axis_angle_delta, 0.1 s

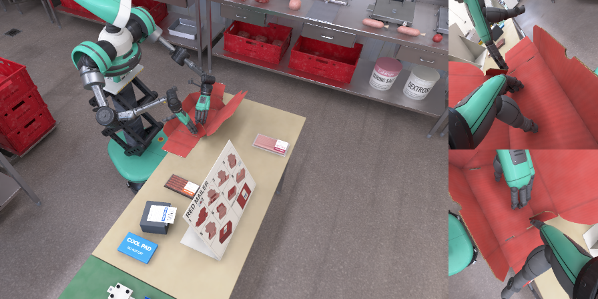R 485 -169 873, -40 -22 -89, 77 44 -46, 96, tips 22 -32 114, 23 139 103, 4 154 102, -17 145 97, -39 125 84. L 535 2 816, 2 -1 -100, -13 99 -1, 88, tips 15 6 125, 21 -97 125, 3 -98 124, -13 -100 122, -28 -100 105. Base. Camera 1221 -1162 2119, -27 59 -77, 90 43 1

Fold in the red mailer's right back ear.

right position: 1.0 3.4 -1.4; rotation: 0.00 0.00 -1.00 6.0; thumb: 0.0 -0.1 0.0; index: -0.7 0.2 -0.4; middle: 0.0 0.0 0.0; ring: 0.0 -0.1 0.1; little: 0.0 0.0 -0.1
left position: -0.2 0.4 -2.0; rotation: 0.39 0.82 -0.42 1.2; gripper: 7.3; thumb: 0.0 -0.6 0.1; index: 0.0 0.2 0.1; middle: 0.1 -0.2 0.1; ring: 0.0 0.0 0.0; little: 0.0 -0.1 -0.1
base: 0.0 0.0 0.0
